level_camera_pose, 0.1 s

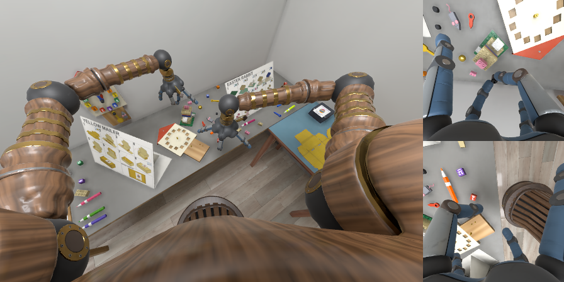R 68 698 398, 0 100 0, -34 0 -94, 71, tips 0 -45 179, 146 0 158, 0 45 179, -146 0 157. L -216 665 673, 3 99 10, -16 11 -98, 11, tips 0 16 178, 123 0 175, 0 -14 178, -116 0 177. Base. Camera 857, 0 87 49, 100 0 0
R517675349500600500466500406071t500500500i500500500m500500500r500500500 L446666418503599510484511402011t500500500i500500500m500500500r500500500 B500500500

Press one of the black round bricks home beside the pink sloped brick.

Ri500500501m500499500 L455669423503599511484512402000t500493496i506500496m500511494
